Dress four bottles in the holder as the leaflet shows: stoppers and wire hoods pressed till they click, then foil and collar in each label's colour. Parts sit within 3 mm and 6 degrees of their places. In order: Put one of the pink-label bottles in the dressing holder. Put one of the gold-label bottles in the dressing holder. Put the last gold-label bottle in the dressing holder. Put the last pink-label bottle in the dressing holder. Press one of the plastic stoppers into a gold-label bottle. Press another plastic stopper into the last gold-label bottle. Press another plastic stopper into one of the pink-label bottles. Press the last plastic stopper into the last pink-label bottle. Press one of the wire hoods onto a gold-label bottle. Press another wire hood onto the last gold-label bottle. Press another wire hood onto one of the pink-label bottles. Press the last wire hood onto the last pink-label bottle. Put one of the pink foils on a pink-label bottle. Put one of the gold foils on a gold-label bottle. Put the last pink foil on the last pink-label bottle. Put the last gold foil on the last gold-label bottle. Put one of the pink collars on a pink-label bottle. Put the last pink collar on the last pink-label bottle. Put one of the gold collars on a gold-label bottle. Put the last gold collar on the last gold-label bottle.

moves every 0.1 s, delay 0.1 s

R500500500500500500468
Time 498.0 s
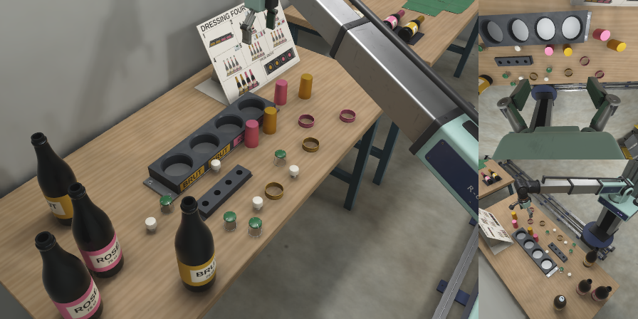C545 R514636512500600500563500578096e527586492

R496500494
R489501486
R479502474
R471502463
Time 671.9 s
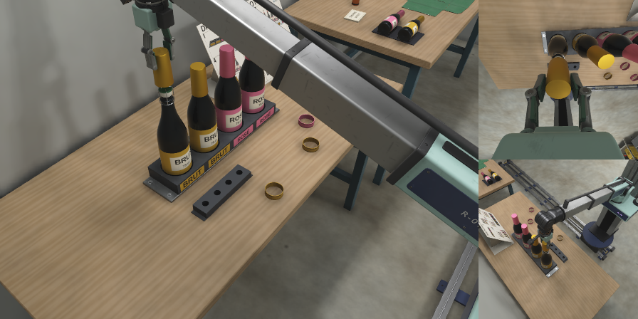C545 R454625465500600500563500578044e473576451

hold
hold
R501510499
R501521499
R501533499
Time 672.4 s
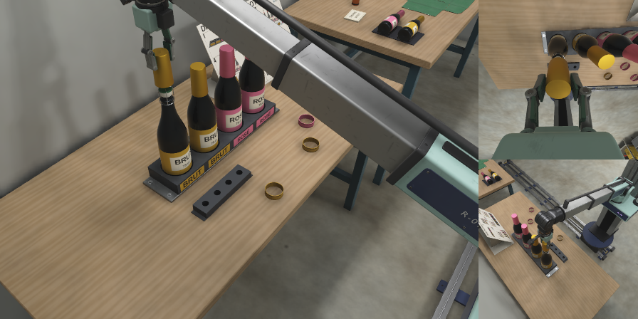C545 R454627465500600500563500578044e473579450

R500539500
R500542500
R500542500
R500535500
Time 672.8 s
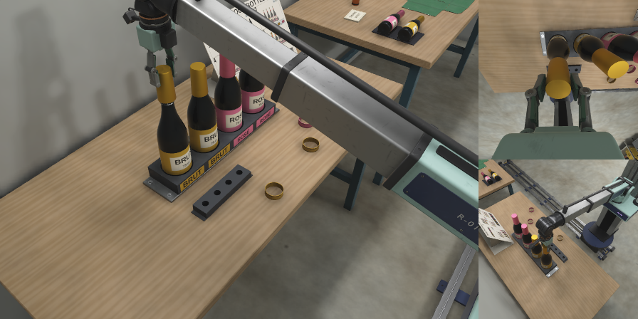C545 R454641465500600500563500578044e474592450

R500526500
R500515500
hold
hold
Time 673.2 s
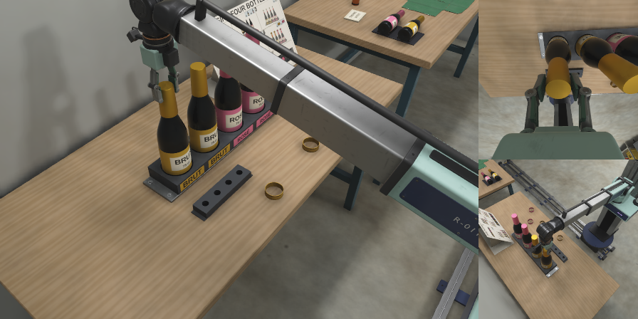C545 R454649465500600500563500578044e474598450

hold
R500500500500499500514
hold
hold
hold
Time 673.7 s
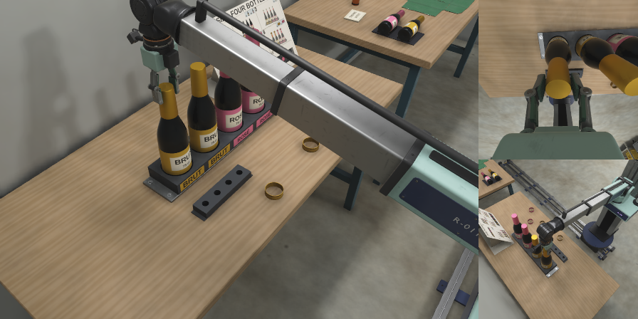C545 R455649465500600500562500578058e474598450

hold
hold
R500488500
R500476500500500500514
R502459501
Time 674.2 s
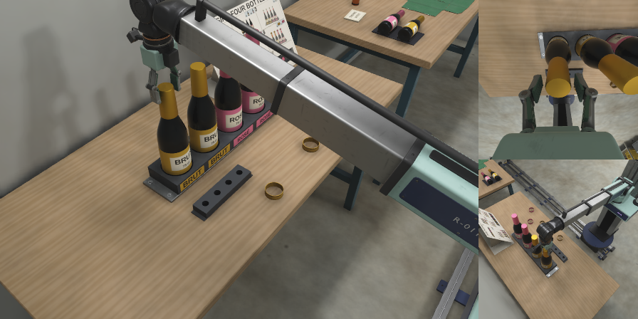C545 R455646465500600500562500578058e474595450

R505450503
R512453508
R521465513
R532487519
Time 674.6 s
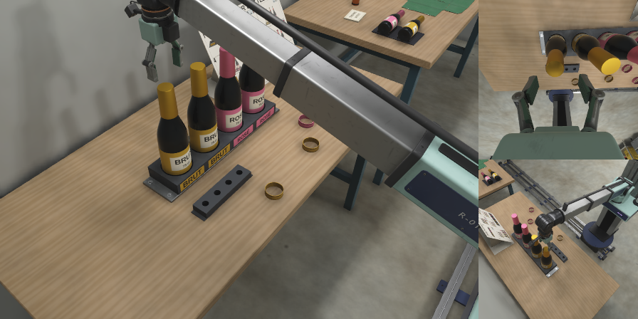C545 R458631467500600500562500578072e477581452

R540506524
R545524526
R545534528
R545539528
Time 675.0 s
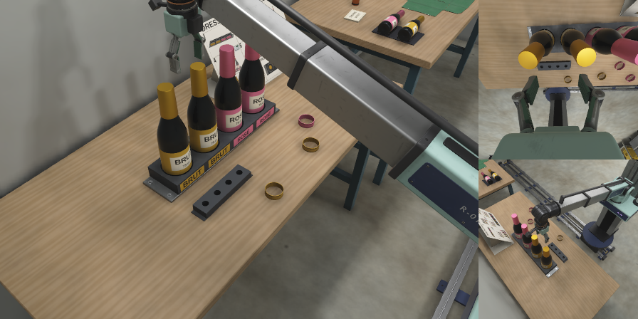C545 R473636476500600500562500578072e490586459

R545541528
R546541527
R546541527
R546540527
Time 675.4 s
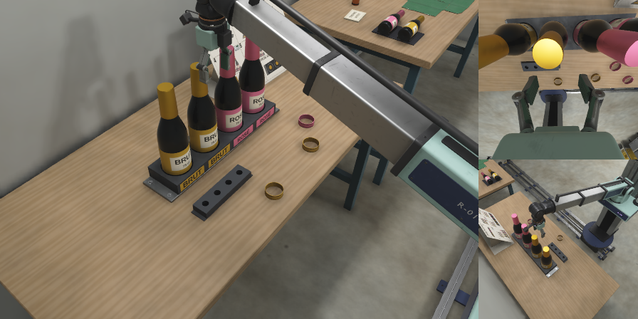C545 R489650485500600500562500578072e505599467

R545540527
R545541527
R545541527
R546541527
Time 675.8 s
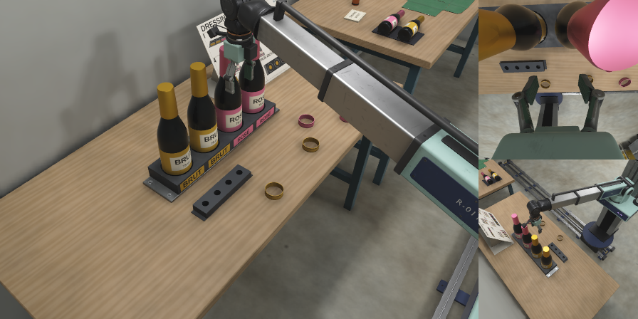C545 R505665495500600500562500578072e520612475

R545540527
R546540527
R546540528
R546540527
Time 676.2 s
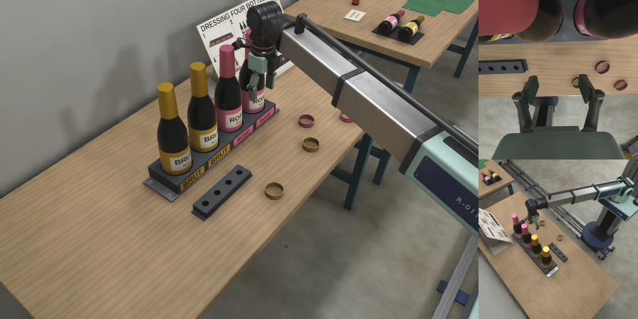C545 R521679504500600500562500578072e534624483

R545541527
R545541527
R545541527
R545540528
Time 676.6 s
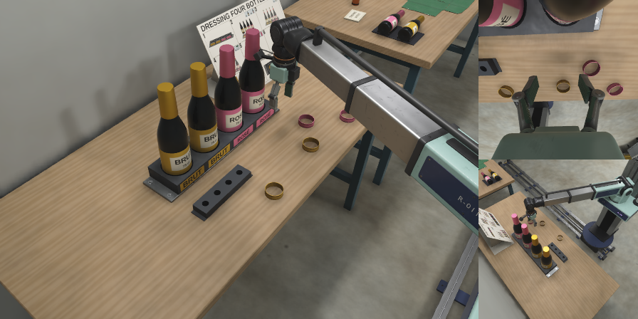C545 R537693514500600500562500578072e548637492

R545540527
R543538526
R540535523
R531527518
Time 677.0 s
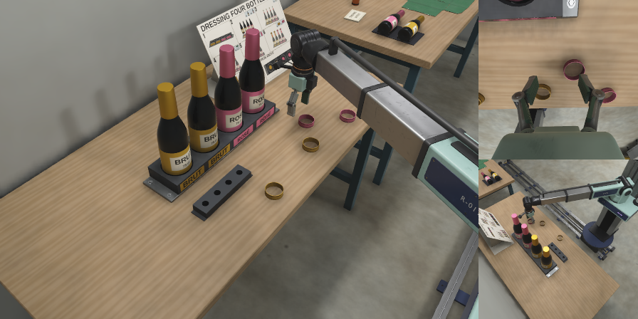C545 R552707523500600500562500578072e561649500

R522519513
R512510507
hold
hold
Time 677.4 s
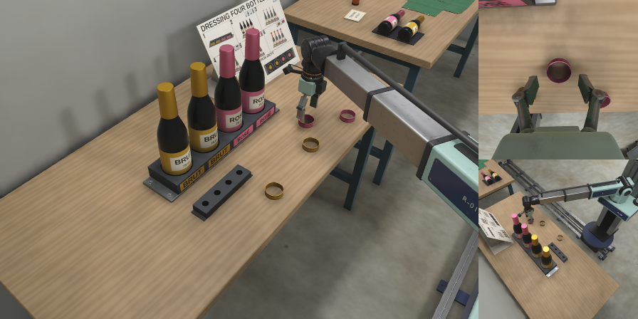C545 R558712526500600500562500578072e566653503

hold
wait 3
R500509500
R499517500
R499522500
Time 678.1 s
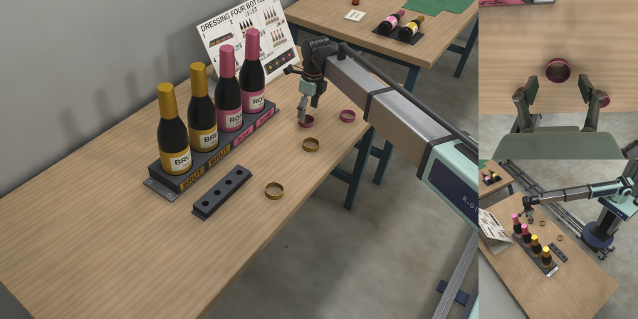C545 R558713526500600500562500578072e566656503

R500518500
R500512500
hold
hold
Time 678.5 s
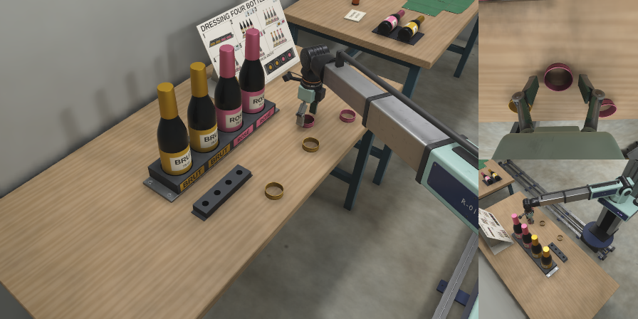C545 R558719526500600500562500578072e566660503

R500500500500501500477
hold
hold
hold
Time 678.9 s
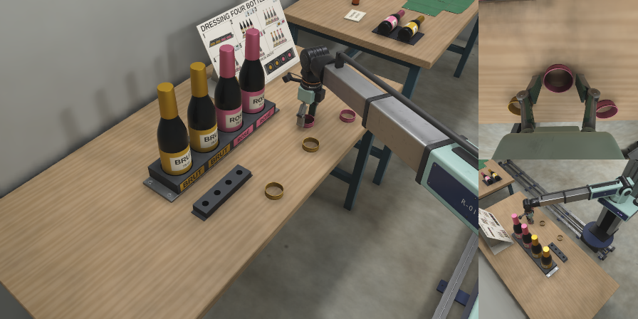C545 R557720526500600500563500578052e566660503

hold
R500500500500500500496
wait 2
R500488500
R500475500
R500458500
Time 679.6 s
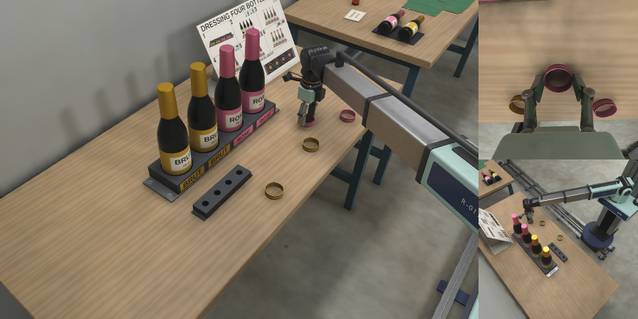C545 R558716526500600500563500578052e566657503

R500447500
R499439500
R497435500
R494435501
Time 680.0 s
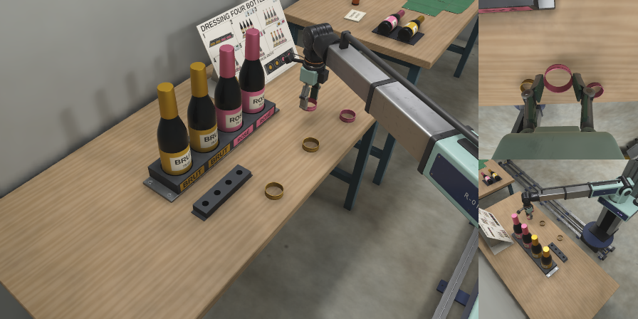C545 R557696526500600500563500578052e566639503

R490435502
R485436503
R480437504
R474439505
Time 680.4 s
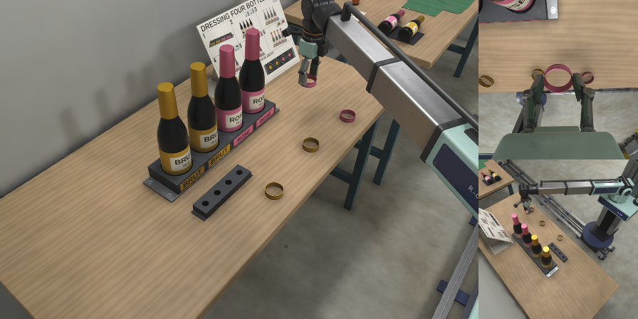C545 R553673527500600500563500578052e562619504

R469441506
R464445507
R461447508
R457450509
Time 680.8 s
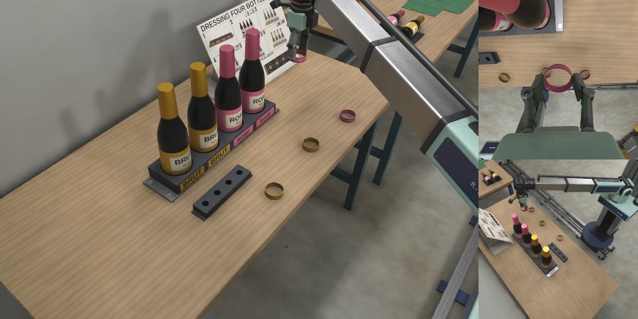C545 R541653530500600500563500578052e551601507

R454453509
R452454509
R452456509
R455461509
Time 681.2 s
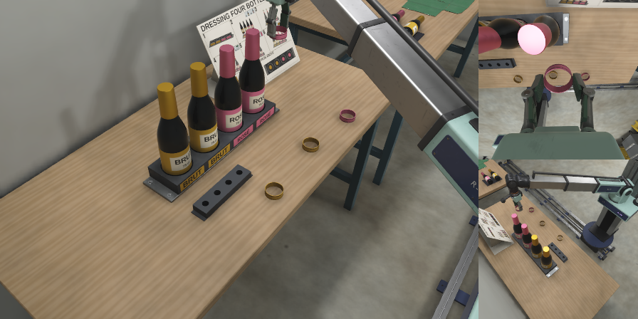C545 R524637533500600500563500578052e536586511

R459470508
R467487506
R475505504
R485518503
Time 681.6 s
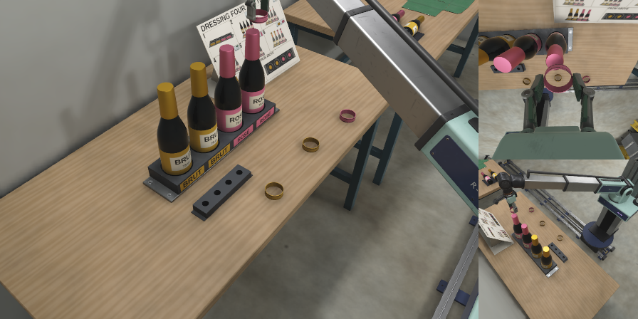C545 R512630535500600500563500578052e524580514

R493521502
R498514500
R500507500
R500502500
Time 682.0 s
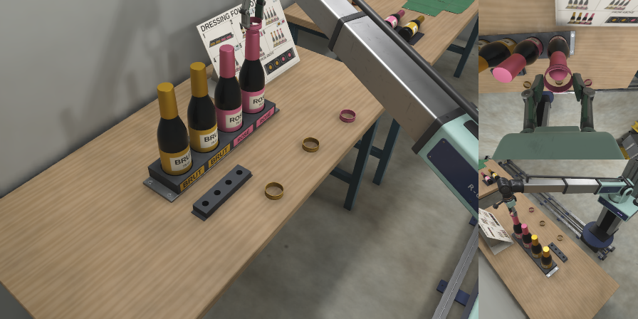C545 R510636535500600500563500578052e522585515

hold
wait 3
R500509500
R501519499
R501529499
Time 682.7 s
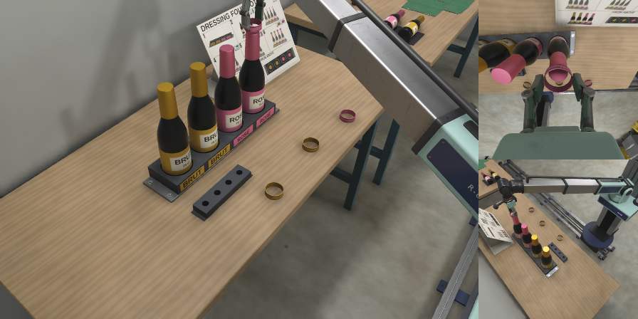C545 R510639535500600500563500578052e522588515

R500535500500499500500
R500537500
R500539500
R500539500
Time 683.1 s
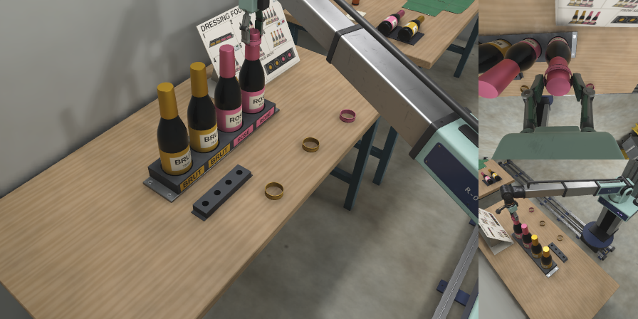C545 R510651535500600500562500578052e523599514

R500536500
R500531500
R500522500
R500513500
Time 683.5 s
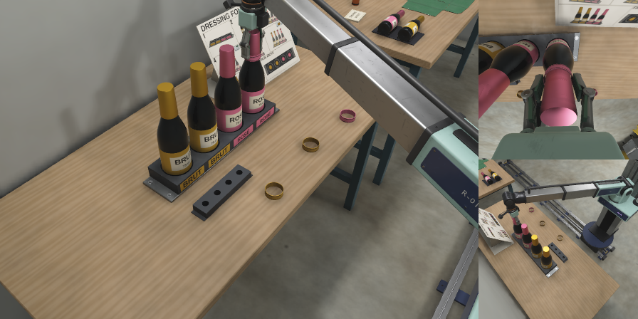C545 R510662535500600500562500578052e523609514

hold
hold
hold
R500500500500500500514
hold
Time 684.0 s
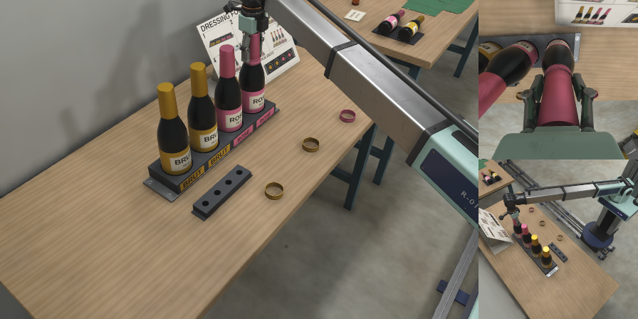C545 R510664535500600500562500578052e523610514

hold
hold
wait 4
R500488500
R500474500
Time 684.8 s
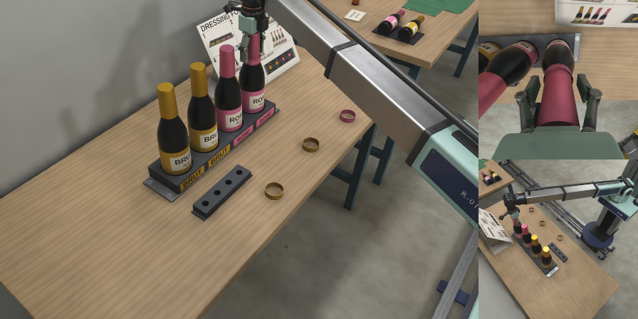C545 R510664535500600500562500578067e523610514

R500456500
R501445500499500500506
R502440500
R505444500
